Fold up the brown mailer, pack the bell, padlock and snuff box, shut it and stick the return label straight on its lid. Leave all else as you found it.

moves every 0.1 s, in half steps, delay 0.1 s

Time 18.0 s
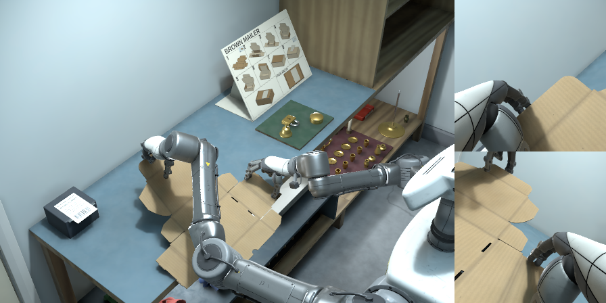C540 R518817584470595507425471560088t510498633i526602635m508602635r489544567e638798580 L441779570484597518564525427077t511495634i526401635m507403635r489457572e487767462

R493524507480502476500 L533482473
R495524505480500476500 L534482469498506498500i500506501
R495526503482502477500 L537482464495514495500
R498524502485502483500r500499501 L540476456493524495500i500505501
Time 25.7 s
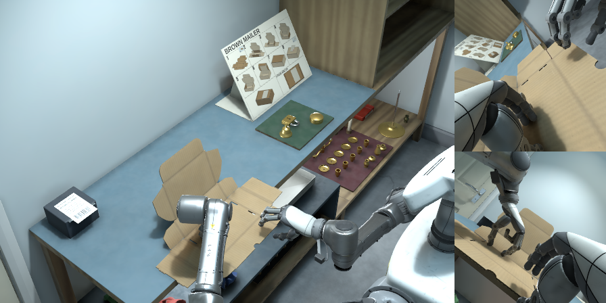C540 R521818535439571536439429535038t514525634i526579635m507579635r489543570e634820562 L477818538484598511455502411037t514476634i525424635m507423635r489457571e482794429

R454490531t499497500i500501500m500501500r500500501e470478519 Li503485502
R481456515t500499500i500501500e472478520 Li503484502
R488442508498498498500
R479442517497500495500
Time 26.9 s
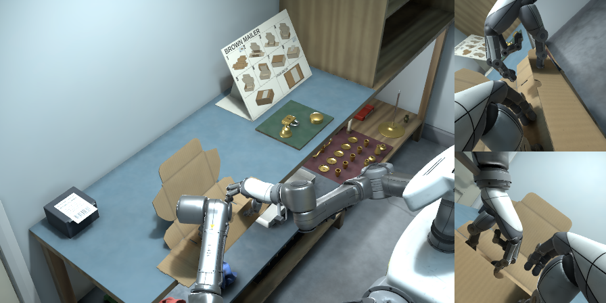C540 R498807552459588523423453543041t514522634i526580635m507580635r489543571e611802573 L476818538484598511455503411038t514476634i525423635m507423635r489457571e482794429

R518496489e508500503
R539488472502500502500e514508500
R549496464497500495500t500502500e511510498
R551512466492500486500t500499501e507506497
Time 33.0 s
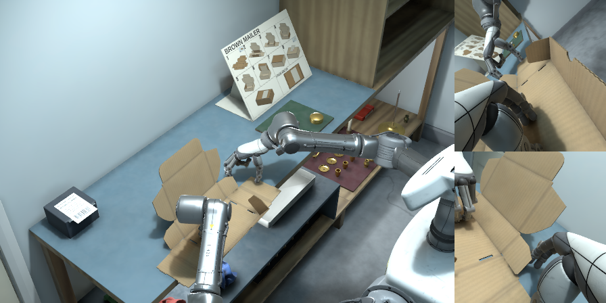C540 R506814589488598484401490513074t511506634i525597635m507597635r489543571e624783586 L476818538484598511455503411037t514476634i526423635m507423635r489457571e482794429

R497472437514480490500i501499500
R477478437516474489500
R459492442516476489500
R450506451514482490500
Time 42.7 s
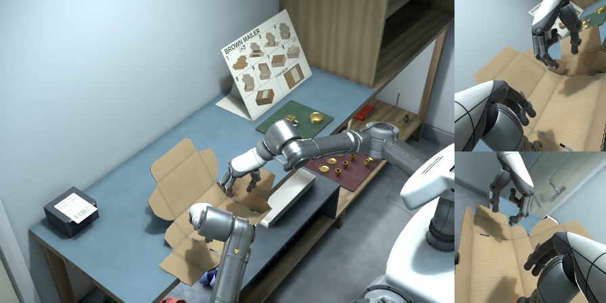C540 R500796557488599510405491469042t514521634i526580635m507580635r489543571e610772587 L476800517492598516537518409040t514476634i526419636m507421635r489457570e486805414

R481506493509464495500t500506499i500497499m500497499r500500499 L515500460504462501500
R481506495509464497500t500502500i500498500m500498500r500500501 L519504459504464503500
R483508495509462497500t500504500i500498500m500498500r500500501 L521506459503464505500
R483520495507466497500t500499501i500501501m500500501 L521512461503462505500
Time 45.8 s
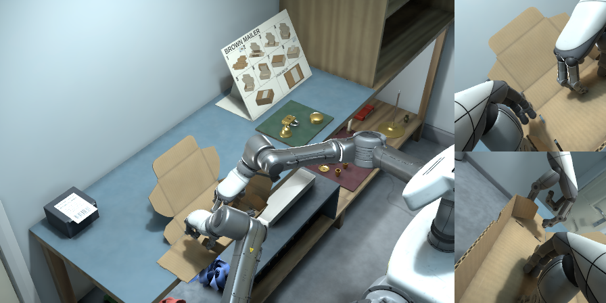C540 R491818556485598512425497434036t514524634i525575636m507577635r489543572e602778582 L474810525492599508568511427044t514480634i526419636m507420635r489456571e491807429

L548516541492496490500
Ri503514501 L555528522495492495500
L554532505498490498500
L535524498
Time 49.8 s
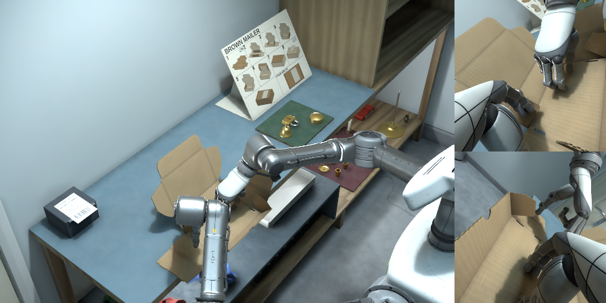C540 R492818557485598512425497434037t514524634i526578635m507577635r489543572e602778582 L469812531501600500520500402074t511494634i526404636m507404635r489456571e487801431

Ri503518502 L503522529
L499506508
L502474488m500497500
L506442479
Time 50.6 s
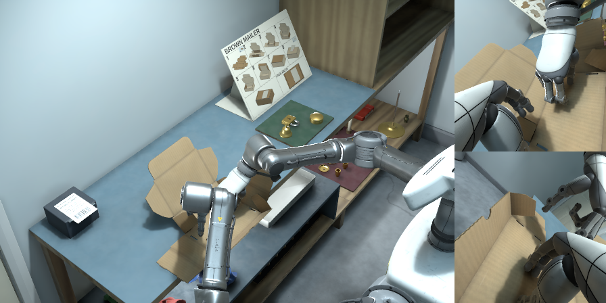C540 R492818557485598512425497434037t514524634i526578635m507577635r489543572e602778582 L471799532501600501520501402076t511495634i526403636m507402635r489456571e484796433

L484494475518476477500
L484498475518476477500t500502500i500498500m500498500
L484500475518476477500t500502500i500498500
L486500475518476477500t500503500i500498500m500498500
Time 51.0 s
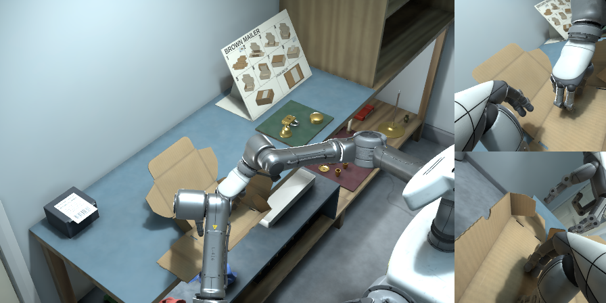C540 R492818557485598512425497434037t514524634i526577635m507577635r489543572e602778582 L469797528515598515537508407079t511496634i526401636m507401635r489456571e487803427

Ri504517502 L486500475518476477500i500498500
L486502477518478477500t500502500i500498500m500498500
L485506479518478477500e529540487
L487508481518478477500t500502500i500498500m500497500
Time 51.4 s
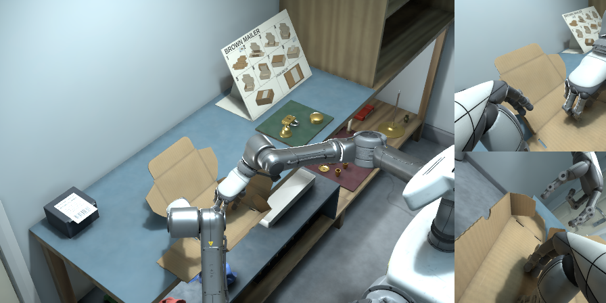C540 R492818557485598512425497434037t514524634i526577636m507577635r489543572e602778582 L467797524527591531554513417084t510499634i526399636m507399635r489456571e492811422

Ri503517502 L487512481519480475500t500503500i500497500
L485516483519484473500m500498500
L482518485521488473500t499503500i500497500m500497500
L482520487523488472500
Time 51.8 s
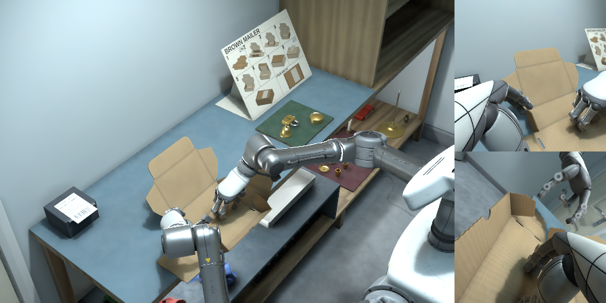C540 R492818557485598512425497434037t514524634i526577636m507577635r489543572e602778582 L465799521538579548567512426090t510502634i526396636m507396635r489456571e499819419

L484524487521488471500t499504500i500496500m500496500
Ri503518501 L484526487521488471500t500502500i500498500
L486526487521488473500t499504500i500496500m500496500
L486526487521486473500t500502500i500498500
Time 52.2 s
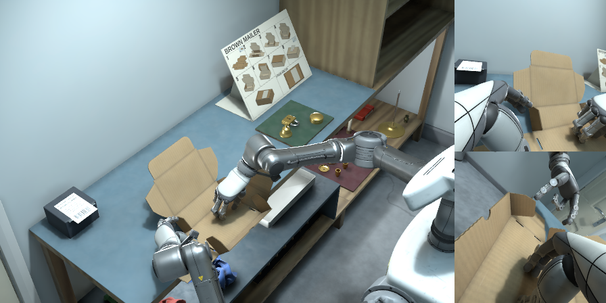C540 R492818557485598512425497434037t514524634i526577636m507577635r489543572e602778582 L462803519548562563575509434098t509506634i526392636m507392635r489456571e507826416

L486526489521486471500t499504499i500497499m500496500
L486526489521488473500
L491516492515492484500
Li500496499
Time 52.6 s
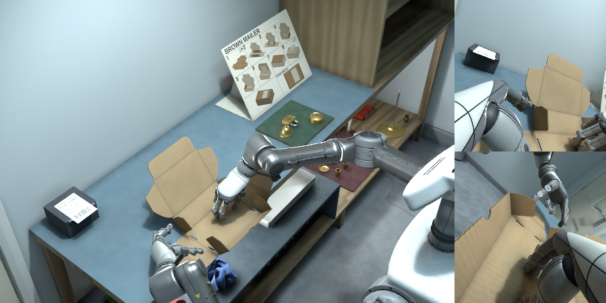C540 R492818557485598512425497434037t514524634i525577636m507577635r489543572e602778582 L459807517552542575581503442104t509510633i526392636m507388635r489456571e514831416

hold
hold
hold
Ri504518501
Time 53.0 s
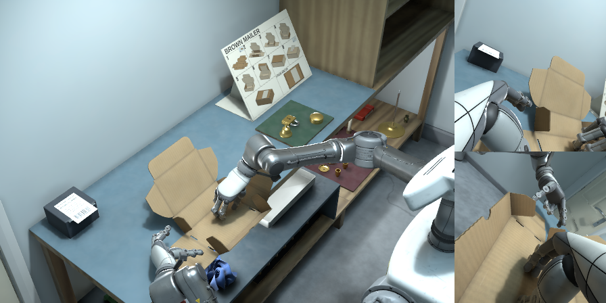C540 R492818557485598512425497434037t514524634i526578635m507577635r489543572e602778582 L459807517551541576582503443104t509510633i526388635m507388635r489456571e515832416

L498502500
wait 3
Lt500501500i500498499m500499500
Ri503518501 Lt499508497i500489495m500494497r500500506
Lt498518491i499478487m500485491r498490528
Lt497524486i499475483m500478485r497452548
Lt498520486i499480482m500479483r496412533
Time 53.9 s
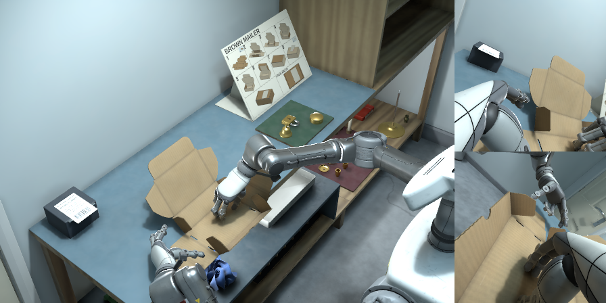C540 R492818557485598512425497434037t514524634i526578635m507577635r489543572e602778582 L459807517551541576582503443104t507527625i525369625m507373627r487445603e515832416

Ri503517502 Li500490489r498419510
Lt500505495i500494493m499491492r503449489
Lr504484493
Lr503491494
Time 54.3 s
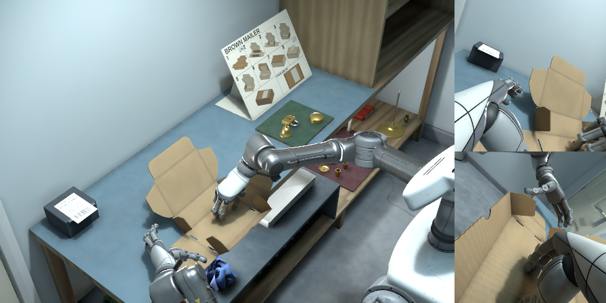C540 R492818557485598512425497434037t514524634i526578635m507577635r489543572e602778582 L459807517551541576582503443104t506539615i525358613m506358613r487362612e515832416

L493508503500508498500
L482516509501520494500
L474522512501528494500
L469524513503532494500
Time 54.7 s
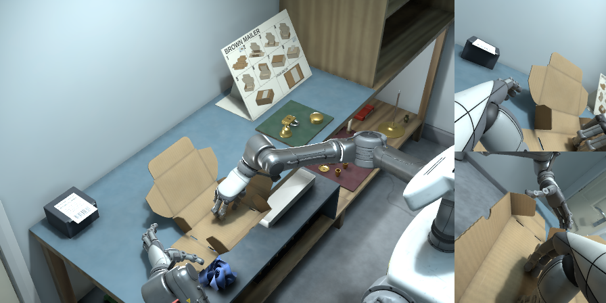C540 R492818557485598512425497434037t514524634i526578635m507577635r489543572e602778582 L457810518561539569574502433104t506539615i525358612m506357613r489357608e508827417

Ri503517502 L475522516503530494500
L485518526501526494500
L501514539501518496500
L518510550
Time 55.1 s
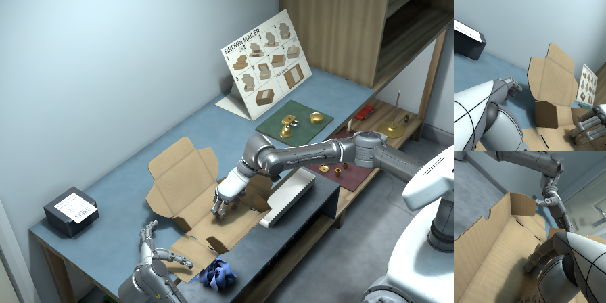C540 R492818557485598512425497434037t514524634i526577635m507577635r489543572e602778582 L454814523575535556560500420104t506539615i525358612m506357613r489357608e500819423

L531506556498502500500
Ri503517502 L541502556
L540502537
L535502506
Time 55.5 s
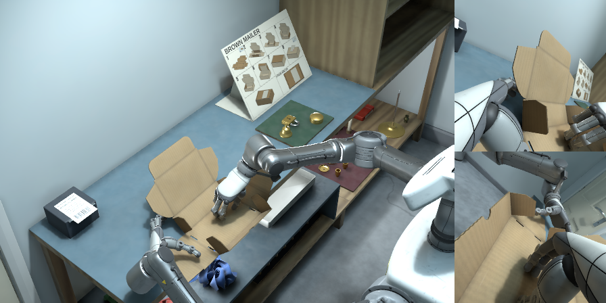C540 R492818557485598512425497434037t514524634i526578635m507577635r489543572e602778582 L462815534576535555559499419104t506539615i525358612m506357613r489357608e503820429

L531502483
L529500475502498500500
L529500475e527526482
L528502477i501500500
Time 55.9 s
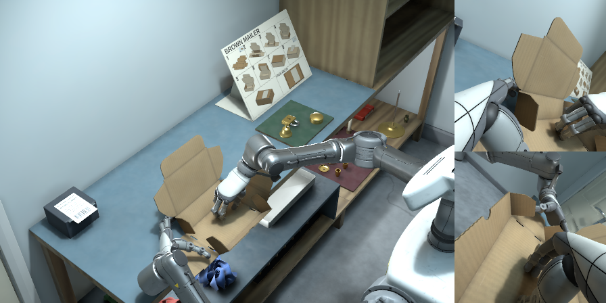C540 R492818557485598512425497434037t514524634i525577635m507577635r489543572e602778582 L468815530574535557560500420104t506539615i524357612m506357613r489357608e508825424

L530502477500500500500
Ri503516502 L530502477
L523502482
L512500490i500502501
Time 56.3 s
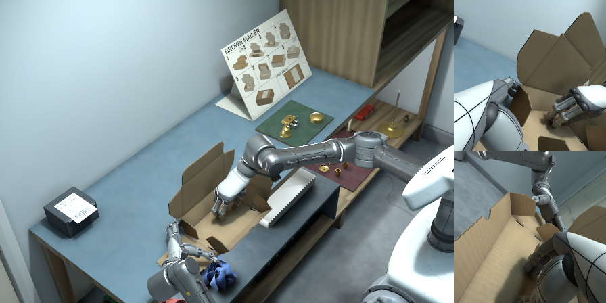C540 R492818557485598512425497434037t514524634i525577635m507577635r489543572e602778582 L474815525574536557561500421104t506539615i526356610m506357613r489357608e513830420

Li499503502
hold
Li499504503
L504504503502492500500i499504503
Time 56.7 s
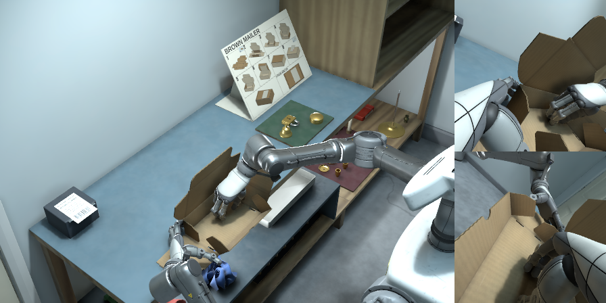C540 R492818557485598512425497434037t514524634i525577635m507577635r489543572e602778582 L475815525574535557561500420104t506539615i526356610m506357613r489357608e513830420

L511508508506480503500i498504503
L516510511509474506500t500499501i499502502m500502501r500503503e546530482
L514510513509472506500t499496503i499503502m500503501r500506506e539526472
L504506511507476505500t499491506i500506504m500504502e530518481
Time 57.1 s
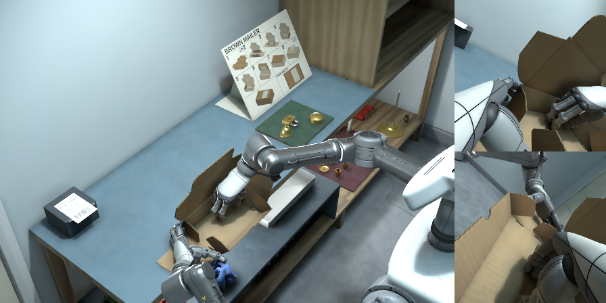C540 R492818557485598512425497434037t514524634i526577636m507577635r489543572e602778582 L477816528563535570572506431104t506538616i525357611m506359613r489360611e521835417

Ri504517502 L492500509506482503500t498483510i499510506m500505502e517510497
L487498504t497478512i499512508m500506503e508502503
L491500503502496500500t497479511i499510505e505502505
L501504506502492502500t498477511i500513508m500508506r500503503e513506504
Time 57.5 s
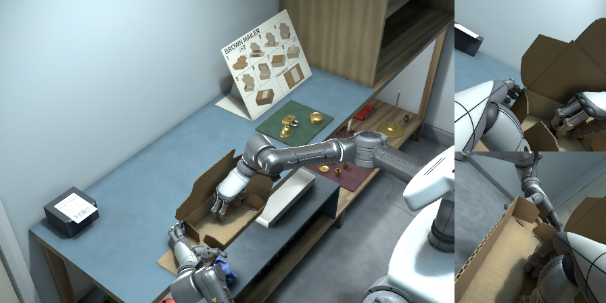C540 R492818557485598512425497434037t514524634i526577636m507577635r489543572e602778582 L475816528557534575577509437104t507527624i525367618m506365616r489363614e522836416

L508506512504486503500t497485506i500509506r500506505e528514501
L512506514506484503500t497492503i499503503m500503503e530514501
Ri504519501 L511504516t497497501i499499500m500498500r500503503e520510500
L509504516504492501500t498500500i499498499m500496499e512506500
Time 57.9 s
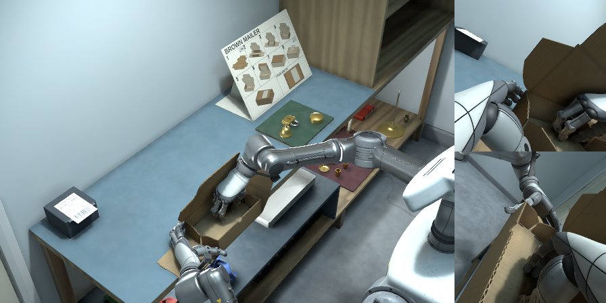C540 R491818557485598513425497434036t514524634i525575636m507577635r489543572e601778582 L475816528552534578580511442104t507527623i525370621m506370621r489369619e523837414

L507504516504492501500t499502498i500497498e510504502
Ri504521501 L505502515t499500499m500498499e512504502
Lt500497501e515506507
Ri504521501 Lt500495503i501500500
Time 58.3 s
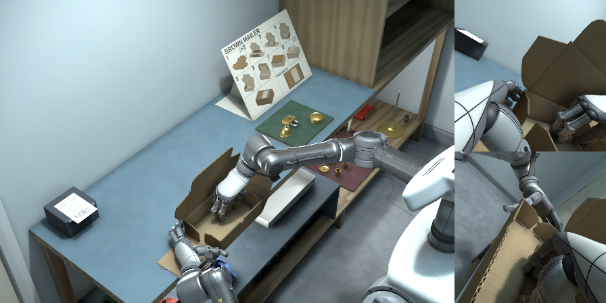C540 R491818557485598513425497434036t514524634i526576635m507577635r489543572e602778582 L474816529552533579581511442104t506534619i524366619m506366620r489369620e522836412

Lt500494504
Ri504521501 Lt500492505i501502502m500501501r500502501
Lt500492505
Ri504522501 Lt500492504
Ri504521502 L507504509502496500500t500492504i501502501
Ri504521502 L504502503500502500500t500492504
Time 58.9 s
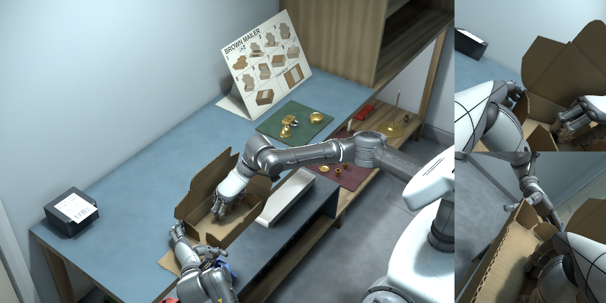C540 R492818557486598513425498434037t514524634i526577634m507577635r489543572e602778582 L474816529551533579581512442104t506533619i524366619m506367621r489370621e522836412

Ri504522502 L502502500500504500500t500493504
Ri504521502 L500502500t500494503
Lt500496502
Lt500496502
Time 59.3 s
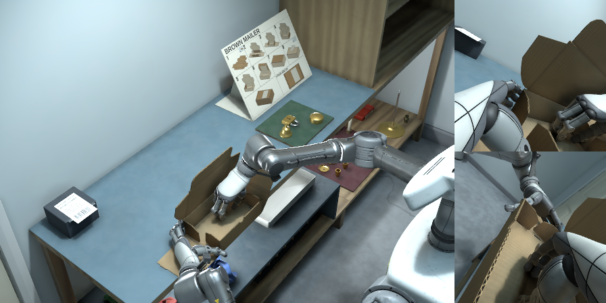C540 R492818557485598513425497434037t514524634i526578635m507577635r489543572e602778582 L475816529554533577579511440104t507530621i525365619m506367621r489371621e520835411

Ri503519502 Lt500497502
hold
Ri503519502
Lt500497502i500503502
Lt500497502
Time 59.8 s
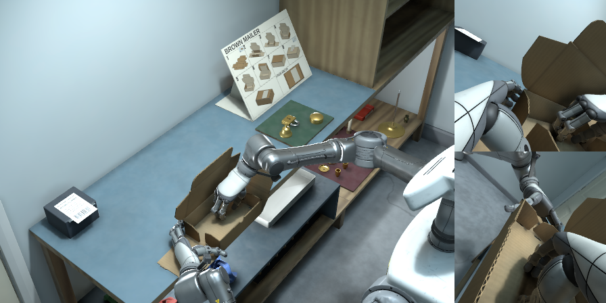C540 R492818557485598512425497434037t514524634i525577636m507577635r489543572e602778582 L475816529554533578580511440104t507530621i525365619m506367621r489371621e520835411

Ri504520501 Lt500497502
Lt500497502
Lt500497502
Lt500497502
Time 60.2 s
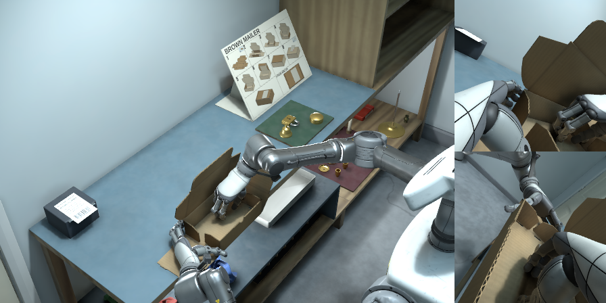C540 R492818557485598512425497434037t514524634i525577636m507577635r489543572e602778582 L475816529553533578580511441104t507530621i525366619m506367621r489371621e520835411

Lt500497501
Lt500497501i500503502
Lt500496502i500504503m500501501
Lt500496503r500501501
L500500500t500496503i500504502
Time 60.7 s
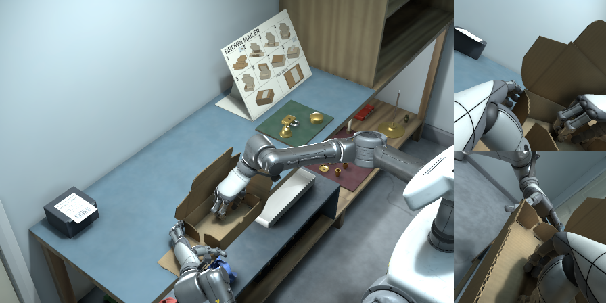C540 R492818557485598512425497434037t514524634i525577636m507577635r489543572e602778582 L475816529553533578580511441104t507530621i525366619m506367621r489371621e520835411

L498500500t500496502
Ri505520500 L496500499t500496502i500504502
L496500497t500496502
Lt500496503
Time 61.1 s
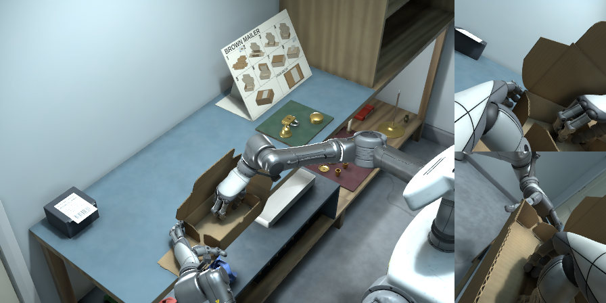C540 R492818557485598512425497434037t514524634i526578635m507577635r489543572e602778582 L474816528553533578580511441104t507529622i525368620m506368621r489372622e520835411

L498500498500500500500t499496502i500502501
Rt500503500i500506502m500499500r500500499 Lt499497501
Rt500507499i500499501m500496499r500500497 Lt499497501
Rt500508499i499498501 Lt499497501
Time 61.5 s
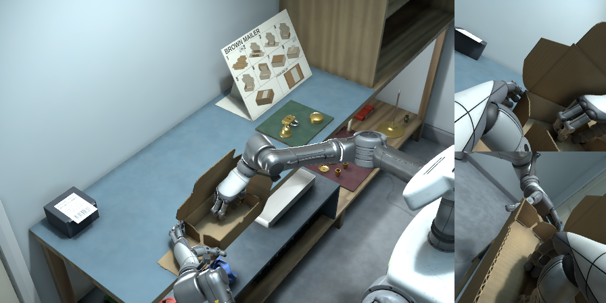C540 R492818557485598513425497434037t514524634i526578634m507577635r489543571e601778582 L474816528554533578579511440104t507528622i525368621m506368621r489372622e520835410

Rr500500497 Lt499497501
Rt500504500i501500501m500501500r500500497 Lt499498501
Rt500501500r500500497 Lt499498501
Rt499500500i501502501m500502501r500501497 Lt499498501
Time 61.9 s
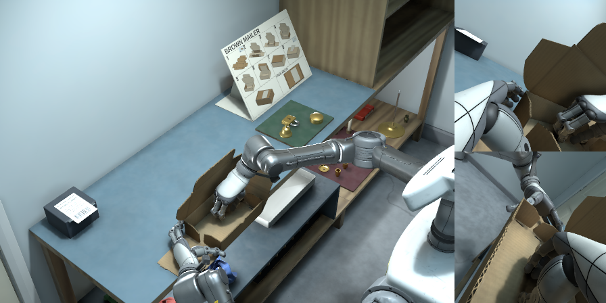C540 R491818556486598513425498434030t515528634i524575634m507574634r489544567e601778582 L474815528553533578580511440104t507527622i525368621m506368621r489372622e520835410

Rt499499500r500501499 Lt499498501
Rt499498500m500501500r500501501 L502500502t499498501
Ri501503501m500501500r500500502 Lt499498501
Rr500499503 Lt499498501
Lt499497501
Rt499498501 Lt499497501
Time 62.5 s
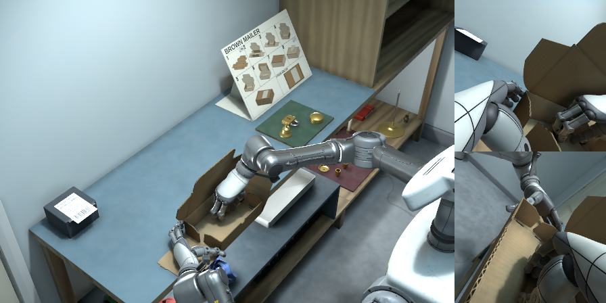C540 R491818556486598513425498434032t515528633i524574634m507576635r489544568e601778581 L474815528554533578580511440104t507528622i525368621m506368621r489372622e520835410

Rm500501500r500500501 Lt499498502
Rt499497501r500500501 L501500506498502500500t500499501i500501500
L502502513496506497500t500500499i501500500
Rr500500501 L504502513496506497500t500500499i500499499m500499499r500499499
L503502507t500502499i500498499m500499500r500498498
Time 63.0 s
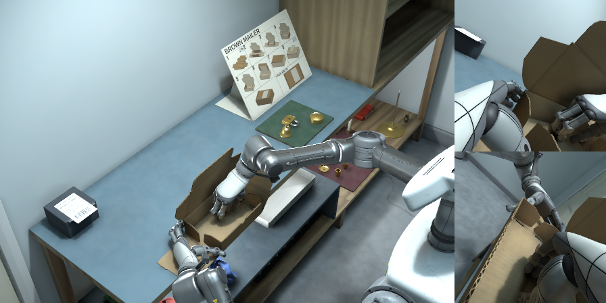C540 R491818556486598514425498434032t515528634i524574634m507577635r489544569e601778581 L474816529556534576578510438104t507530621i525367620m506368621r489372622e518834411

L504500501m500502502
L505500495t499495503i500503502m500501501r500500501
L503500492t499493504i500505503r500501501
L501500496500498500500t499492505i500506503m500501500
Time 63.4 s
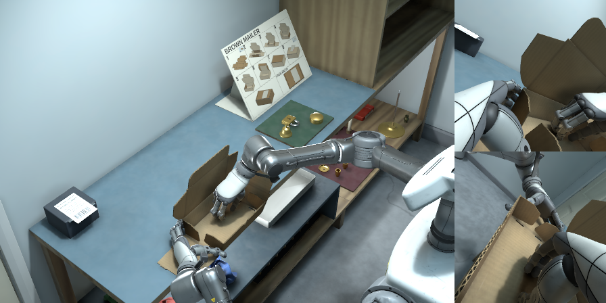C540 R491818556486598513425498434032t515528634i524575634m507577635r489544570e601778582 L475816528557534575577509437104t507530621i525364619m506368622r489370621e518834410

L498498500t499494504
Lt499498501i500502501
L500500502t499499501
Lt499499501
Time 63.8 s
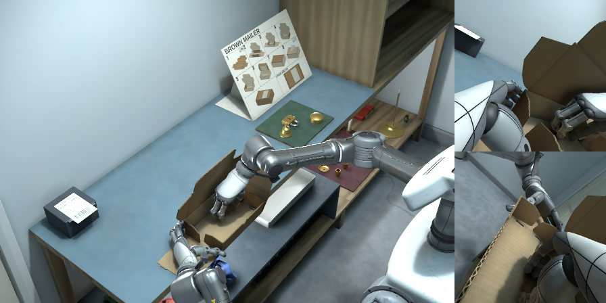C540 R491818556486598514425498434032t515528634i524575634m507577635r489544570e601778581 L474816528556534575578509438104t507527623i525367620m506369622r489371621e518834410

Lt499499501
Lt499498501r500501501
Lt499498501
Lt499498501
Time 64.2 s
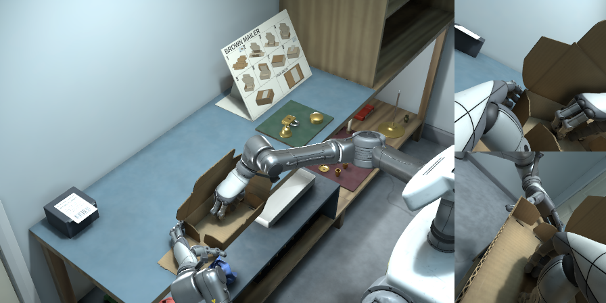C540 R491818556486598514425498434032t515528634i524575634m507577635r489544570e601778581 L474816528556534575578509438104t507528624i525367620m506369622r489372622e518834410

Lt499498501
Lt499499500i500502501
Lt499499500
Lt499499500
Lt499498501
L502500502500498500500t499499501i500501501
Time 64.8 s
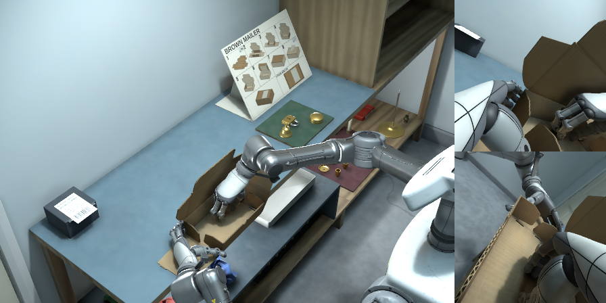C540 R491818556486598514425498434032t515528634i524575634m507577635r489544570e601778581 L474816528556534575578509438104t507529623i525367620m506369622r489372622e518834410

L503500505500496500500t500499500i500501500
L507502507502494500500t500500499i500500499
L509504508502492502500i500499499m500499499r500499499
L511504508502490502500t500500499i500498499m500498498r500498499
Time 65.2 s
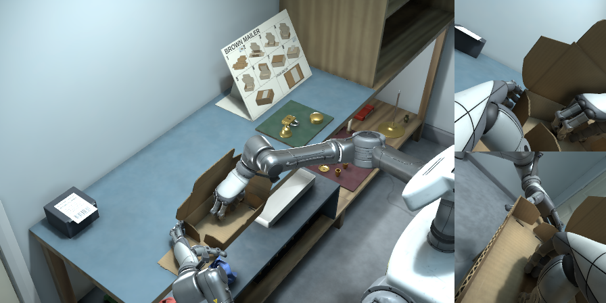C540 R491818556486598514425499434032t515527634i524574634m507577635r489544570e601778581 L475816528554534577579510440104t507531621i525367619m506369622r489372622e520835411

Li500498499m500498498r500498498
L507502509t500499503i500498499m500501502r500498498
L505500509502496500500t500496506m500498500r500499499
L504500511502494500500t499490506i500506503m500501500
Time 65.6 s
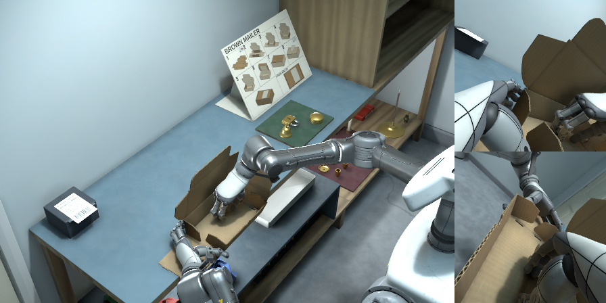C540 R491818556486598514425499434032t515526634i525573634m507577635r489544570e601778581 L475816529552534578581510442104t506534620i525363617m506368622r489370620e522836412

L504500511t499488505i500507504
L506498511502494502500t500494501i500504503m500501500
L506498513t499494502i500501501
L506500513t499495503i501500500
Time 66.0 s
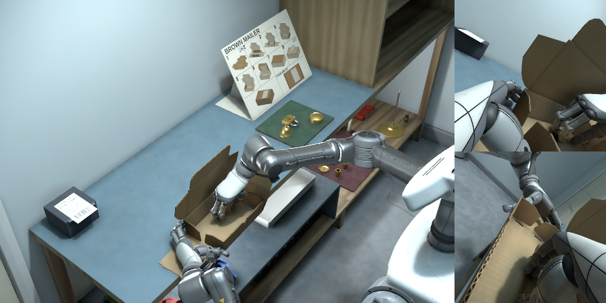C540 R491818556486598514425499434033t514525634i525572633m507577635r489544570e601778582 L475816529550534580582511443104t506533620i524366619m506368621r489369620e523836412

L506500511502496500500t499493504
Lt500493504i501502501r500502501
Lt500493504i501503502
Lt500493504r500501501
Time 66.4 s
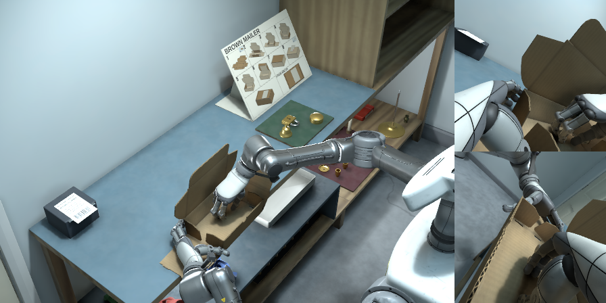C540 R491818556487598514425500434033t514525634i525571633m507577635r489544570e601778582 L475816530550534580582512444104t506534619i524366619m506368621r489371621e523836413

Lt500493504
Lt500493504
Lt500493504
Lt500492505
Lt500492505m500501501
L503500507t500494503i501501501m500499500r500498498
R506520501 Lt500499500i501500500m500497498r500495495
R506506501 L503500507t500501499i501499499m500495497r500493494
R506492501 Li501498499
